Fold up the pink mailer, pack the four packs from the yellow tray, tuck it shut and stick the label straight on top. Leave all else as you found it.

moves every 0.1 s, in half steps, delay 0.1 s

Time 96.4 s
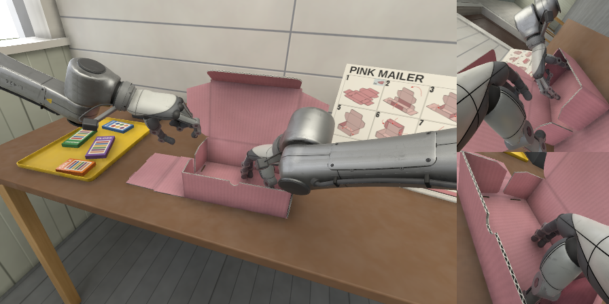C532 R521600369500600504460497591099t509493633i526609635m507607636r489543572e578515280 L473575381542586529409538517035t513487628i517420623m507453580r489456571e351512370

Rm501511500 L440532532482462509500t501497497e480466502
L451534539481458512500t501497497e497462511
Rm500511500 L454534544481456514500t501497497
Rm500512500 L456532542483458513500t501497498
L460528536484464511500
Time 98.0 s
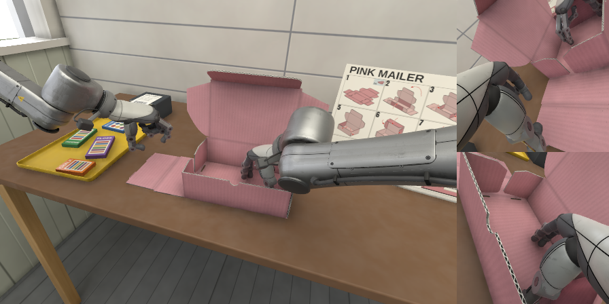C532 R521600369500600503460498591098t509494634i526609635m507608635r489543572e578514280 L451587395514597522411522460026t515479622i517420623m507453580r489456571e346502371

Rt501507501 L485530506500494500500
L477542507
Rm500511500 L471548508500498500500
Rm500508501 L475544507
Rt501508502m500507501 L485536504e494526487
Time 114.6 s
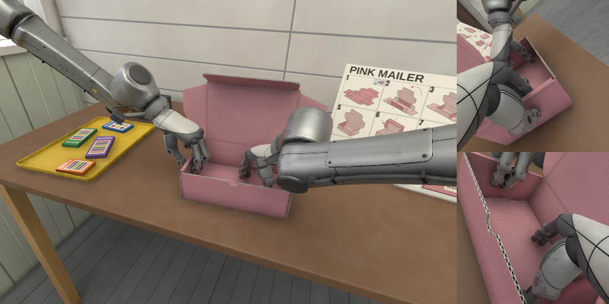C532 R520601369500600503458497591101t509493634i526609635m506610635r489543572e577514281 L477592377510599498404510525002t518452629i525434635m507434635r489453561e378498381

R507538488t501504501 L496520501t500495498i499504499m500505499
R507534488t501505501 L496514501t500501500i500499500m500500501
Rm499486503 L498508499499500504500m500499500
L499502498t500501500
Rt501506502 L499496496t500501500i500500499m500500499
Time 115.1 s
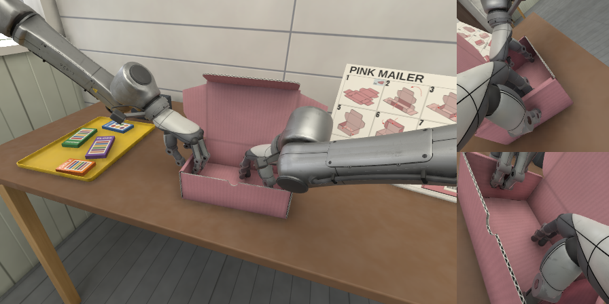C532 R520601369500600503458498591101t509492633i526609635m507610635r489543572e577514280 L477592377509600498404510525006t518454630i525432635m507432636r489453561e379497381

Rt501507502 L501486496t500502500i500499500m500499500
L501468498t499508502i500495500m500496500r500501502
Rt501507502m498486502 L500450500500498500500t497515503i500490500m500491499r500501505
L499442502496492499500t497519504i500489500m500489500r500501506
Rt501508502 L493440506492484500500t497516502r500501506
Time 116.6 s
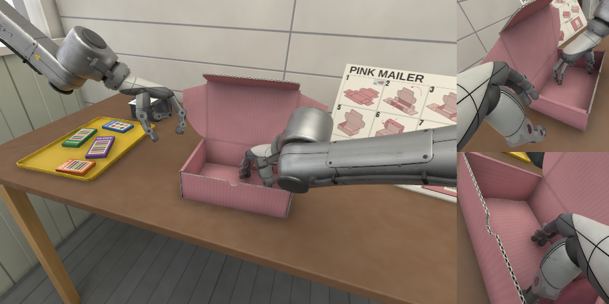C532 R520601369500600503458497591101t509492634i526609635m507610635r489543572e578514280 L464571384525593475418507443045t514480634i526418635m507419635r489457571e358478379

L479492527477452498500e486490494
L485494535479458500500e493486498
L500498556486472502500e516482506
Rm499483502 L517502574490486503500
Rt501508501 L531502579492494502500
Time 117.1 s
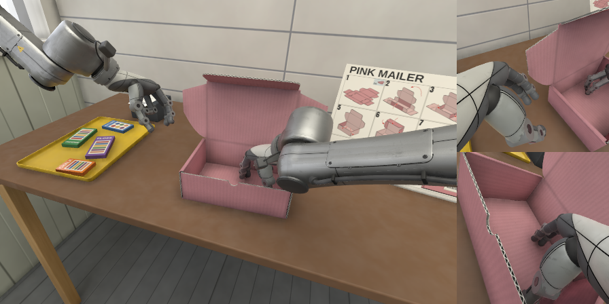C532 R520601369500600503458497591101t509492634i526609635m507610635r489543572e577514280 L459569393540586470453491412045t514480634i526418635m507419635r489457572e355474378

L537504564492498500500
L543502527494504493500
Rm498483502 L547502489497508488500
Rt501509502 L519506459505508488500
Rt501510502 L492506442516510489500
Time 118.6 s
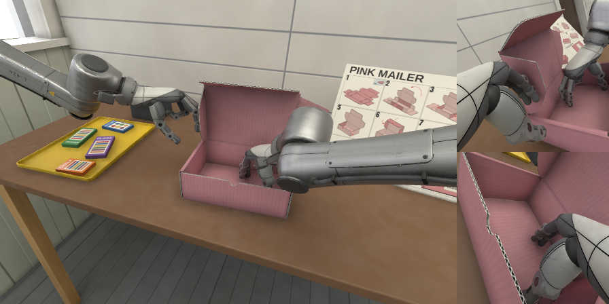C532 R520601369500600503458497591101t509492634i526609635m507610635r489543572e578514280 L477572387547588500420542458041t514480634i526423635m507421635r489457572e353508372

L556498515541512492500i500497500
L554498520535502498500m500495501
L540498518523498500500
Rm499481501 L525500516511496501500i500499500m500495501
L516500514505496503500
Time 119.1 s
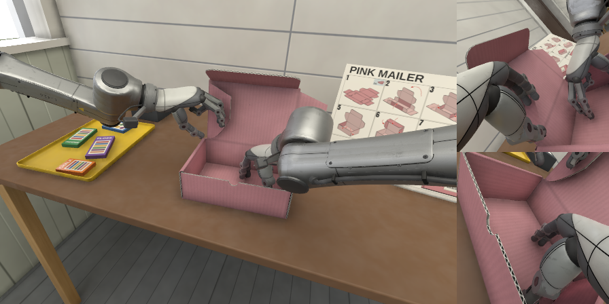C532 R520601369500600503458497591100t509492634i526609635m507610635r489543572e577514280 L490571392553581525420557483044t514480635i526420636m507420635r489457572e361521370

L513500509504498501500
L505496488
R506534486 L493492462e497472511
Rt502511502m498480502 L484492436e493466512
L479494419
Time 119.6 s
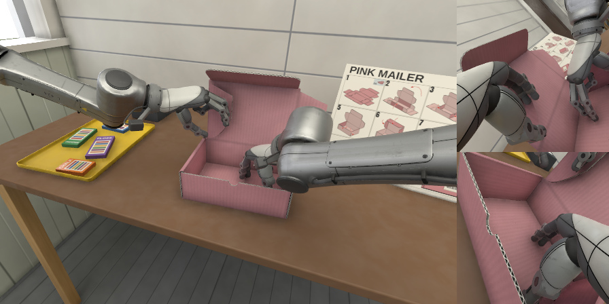C532 R520601369500600503459498591101t509492634i526609635m507610635r489543572e577514280 L492570390552580529420558484045t514480634i526419636m507417636r489457572e363518372

L473502412m499500500
L471510415e483506492
L473512429m500502500
L480508445
Rm499479502 L491504469
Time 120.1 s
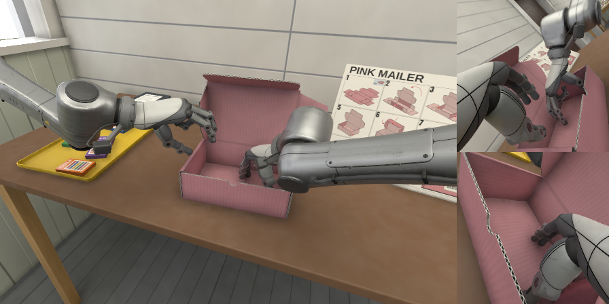C532 R520601369500600503458498591101t509492633i526609635m506610635r489543572e577514280 L484571369552580529420558483045t514480634i526419636m506417636r489457572e359516371

L499502490
Rt502511502
hold
hold
Rt502512502m499479502
R506520486t501508501i500496500m500490501 Lt500503500i500497500m500498500
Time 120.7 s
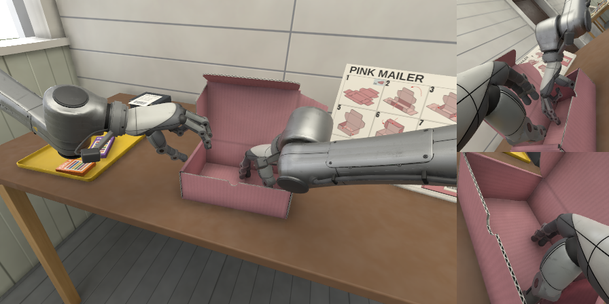C532 R520601369500600503458497591101t509492633i526609635m507610635r489543572e577514280 L483571365552581528420557484045t514480634i526419636m507418636r489457572e358518370

R507496488t501509500i500492500m500491500 Lt499506500i500494500m500494500
R505464490t502510500i500490500m500488500 Lt499509500i500491500m500491500
R503426495t501509500i500490500m500490500 Lt498510500i500490500m500490500
R501404498t501509500i500490500m500491500 Lt498511500i500489500m500489500
R503400497498502501500t502510500i500490500m500490500e519416507 Lt498511500i500489500m500489500
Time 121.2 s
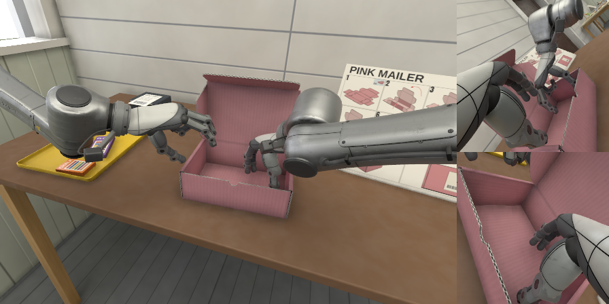C532 R521590368500600500460499592075t511505634i525596635m507597635r489543572e580508279 L483572365552581528420557483065t512490635i526408636m507408636r489457572e358517371

R526418495496508509500t502511500i500489500m500489500 L509502502495494505500t498511499i500489500m500489499
R564448490492518521500t502510500i500490500m500489500 L528506511484484517500t498511499i500489500m500489499
R592470486488526531500t501512499m500494499r500500499 L545510518476476526500e590456539
R599478484487528535500t500498500i500499500m500499500r501500500 L552512521473470531500m500496500e607446540
R595480483487528535500t500498500i500499500m500499500 L547514520474470532500e609444533
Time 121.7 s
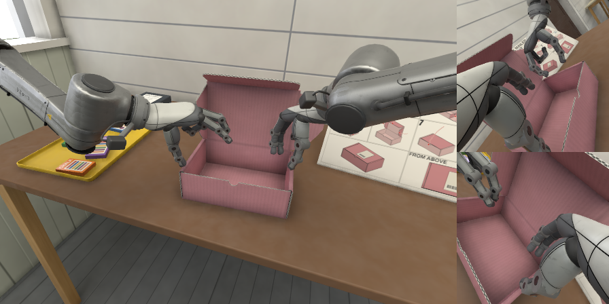C532 R535574366482598495474500597044t514522633i525582635m507582635r489543571e587489273 L489574368537590523416543466098t509506634i526391636m507392635r489457572e368513375

R587482485490526530500t500500501i500499500 L541516519476472532500
R580482489489526526500t501517498i499492499m500493499r500501498e505482480 L535518519477476527500
R579484500486526525500t500501500i500499500m500499500r499500500e506524477 L526530518481482522500
R575488514486522525500t500498500e501542496 L518544513487490518500
R552492550488514516500t499493501e488538537 L510552512491496513500
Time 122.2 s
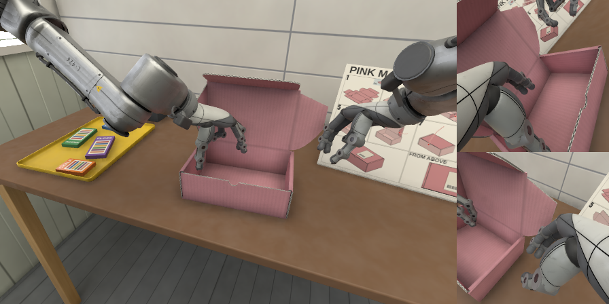C532 R557570364456590494496505600034t515528633i525577635m507578635r490544570e589479266 L498580373511599508419514443099t509506634i526391636m507391635r489457572e392502381

R526500576489508505500e475538574 L501556512493498510500
R502502580492502502500i500501500e469534586 L498556513494500508500
R485502565495500505500 L499552511496500507500
R465500531498496509500 L499538504497500505500
R455502494503492512500 L501526498
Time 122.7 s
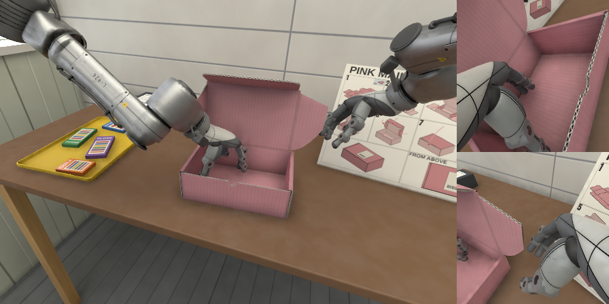C532 R563570381447584489502513599044t514521634i525581635m507581635r489543571e584488280 L499596376500600501419501441099t509506634i526391636m507391635r489457572e400506379

R468502461512492507500 L499522498
R483502442519490501500 L497524497
R482506438526480495500 L498524499
R474512447532472489500 L496530499
R468510468538468487500i501496500 L493530498
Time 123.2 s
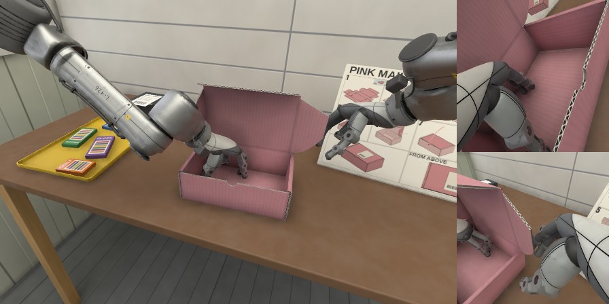C532 R555571370447584495487497599046t514521634i525585636m507581635r489543571e587492270 L500601376501600502419502441099t509507633i526392636m507393634r489457572e401511377

R462508484540468486500i501495500e501540473 Lm500497502
R457506496540468486500i501494499 Li499499499
R457502502542466486500 L491530498t500498501m500497503
R457500510543468490500 Lt500497501m500496503
R456498521543470492500
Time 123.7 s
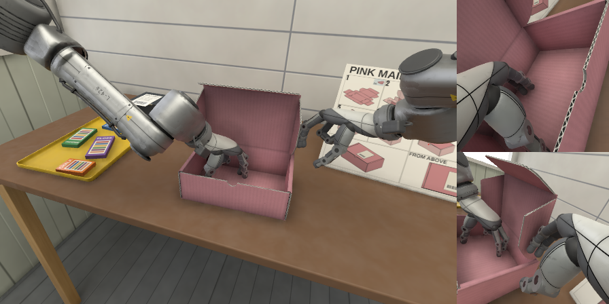C532 R547573368457589513459468585043t514521634i525578635m507581635r489543571e588503261 L500601376501600502419502441099t509508633i525392635m506393634r489457572e401511377

R455498532547474491500i501502501 Lm501495503
R453500539547480491500i501503501m501503501e471568508 Lt501496501i501500501m501494503
R458498543538490487500i500502500m501505501e477546515
R467496545527500486500i500502500m501505501e482530518 Lm501493502
R476498534518504489500m501505501e490514515 Lt501496501i500501500m501493502
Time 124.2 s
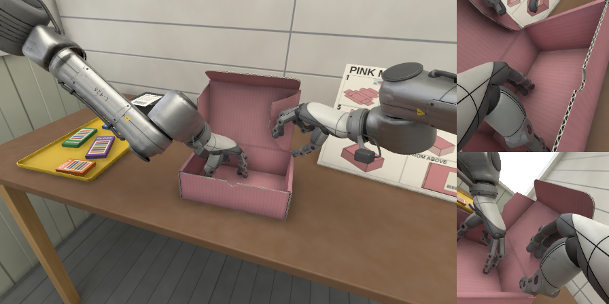C532 R536572378462582543439443555043t514521634i526580635m507579635r489543571e582520262 L500601376502600503419503441099t509507634i526390636m507393636r489457572e401512377

R486500525509504493500m500505501e495502512 Lm501492501
R495502520505504496500e496500514 Lt501496500
R496500514e498498509
R491496490 Lt501495501m501491501
R487492462 Lt501495501
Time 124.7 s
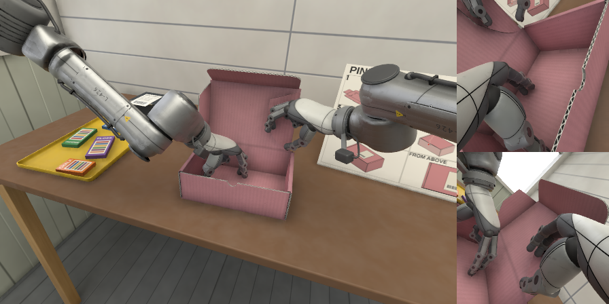C532 R533571383467580550438442553045t514521634i526581635m507582635r489543571e580522265 L500601376502600503419503441099t509508633i526391636m507393635r489457572e401512377

R486490435
R483494418500500500500 Lm500491501
R485502411m499500500 Lt501494502m500490501
R488510414m500498500e514482432
R490510430e509486443
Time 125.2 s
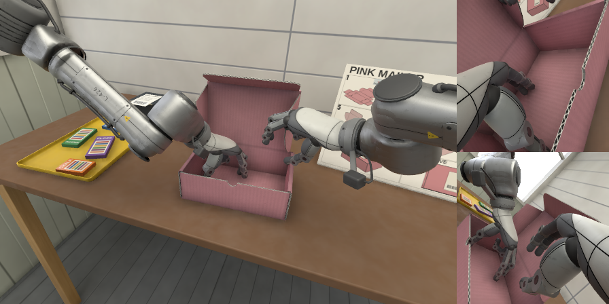C532 R529570365468581550438442553046t514521634i526581635m507584636r489543571e585516250 L500601376502600503419503441099t509507633i526391636m507392635r489457572e401512377

R491508448m500498499
R494506473 Lm501489500
Rm500499500
hold
hold
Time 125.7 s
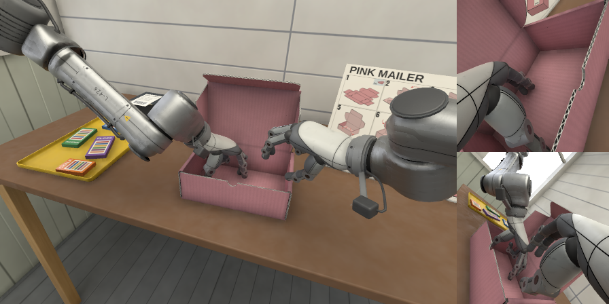C532 R527572353468580550438442553044t514521634i526581635m507581635r489543571e587514240 L500601376501600502419502441098t509506634i526391636m507392635r489457572e401512377

hold
Lm500488500
R502502501 Lt501495501
hold
hold
R504500501 L494528500m500491501
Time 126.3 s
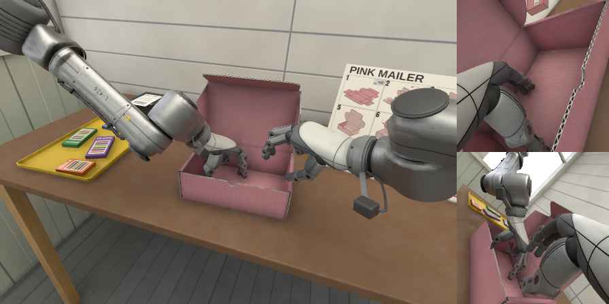C532 R528572353468580550438442553044t514521634i526581635m507581636r489543571e586514240 L500601376501600502419502441098t509506634i526391636m507392635r489457572e401511377

R519496493493504498500 L493506496t501495500i500503500m500501501e505490503
R537492483488508495500 L491480492t501493500i500507500m500507500e503470510
R553488474483508492500 L493444490t501492500i500510500m500511500e496450516
R558484464479510493500 L490410486t501492500i500510500m500510500e495428520
R564482461477512492500 L484402482t502490500i500510500m500508500
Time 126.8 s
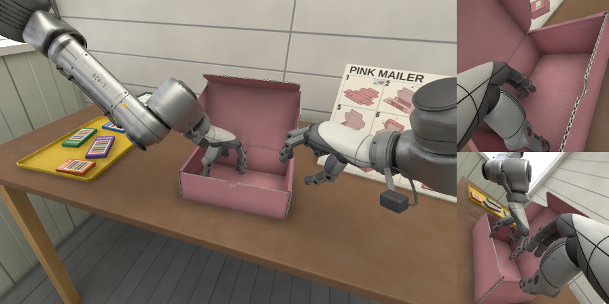C532 R538571349473586543439450562044t514521634i526581635m507581636r489543571e590504238 L499593375500600501419500441081t511498634i526400636m507399636r489457572e400506379

R567484464477510492500 L481408476499498502500t502490500i500510500m500509500
R568486468477510492500 L464434462499494502500t501491500i500509500m500510500
R566488469477510492500 L443464448498490501500t499505500i500495500m500498500e468484505
R554488472481510493500 L424482451500486500500t499509500i500491500m500493500e453500503
R541490478486508494500 L411488465500484500500e446502501
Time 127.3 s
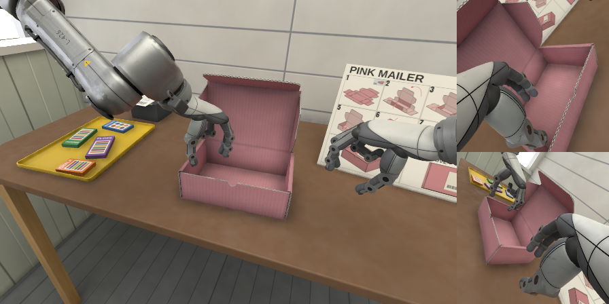C532 R557568339483595526443469576044t514521634i526581635m507581636r489543571e592484234 L489575365500600500423500437066t512490634i526408636m507407636r489457572e394493382

R521494488491504496500 L401494489501482502500
L397500511499482502500
L396502528498486501500i500499500e399490489
L397502534500490500500e400480485
R498500499 L401504541501498502500
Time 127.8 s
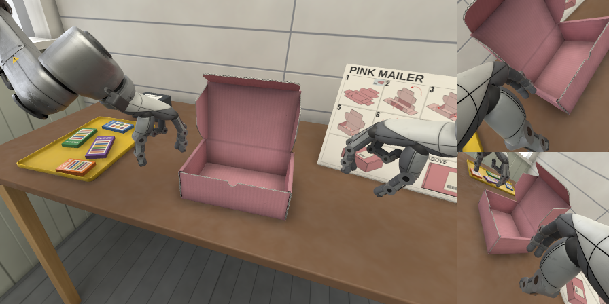C532 R562567337485597521445474579044t514521634i526581635m507581636r489543571e592480232 L463575367500600500433500426078t511496634i526402636m507402636r489457572e372493381

L406506548499508502500
L410506557498518501500e401458466
L414508562500524500500e410454463
L417508567500528500500e425456463
L418510569500530500500e439458468
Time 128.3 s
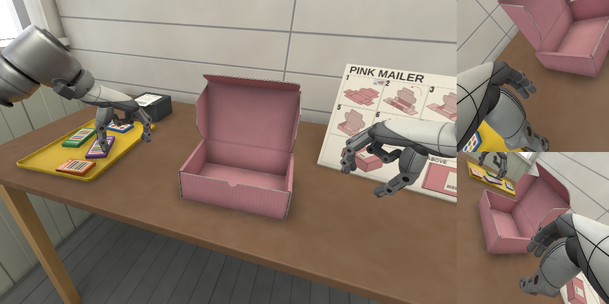C532 R561567337485597521445474579044t514521634i526581635m507581636r489543571e592480232 L438576381499600500423500436078t511496634i526402636m507402636r489457572e344483373

L420508569500530500500e457460473
L420508569500530500500
L422508568499530498500
L422508568499530498500
L420508569500530500500
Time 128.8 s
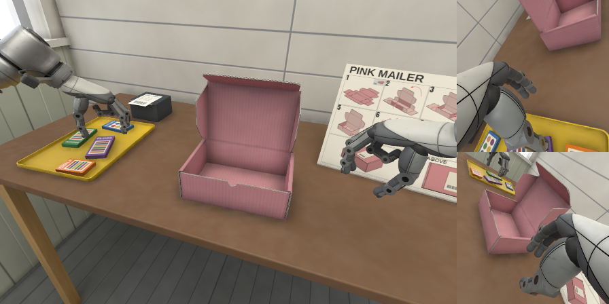C532 R561567337485597521445474579044t514521634i526581635m507581636r489543571e592480232 L417579401500600500408500461078t511496634i526402636m507402636r489457572e332473365

L423508566498530501500
L435506556498526501500
L450504543501520502500
L471502523501510502500
hold
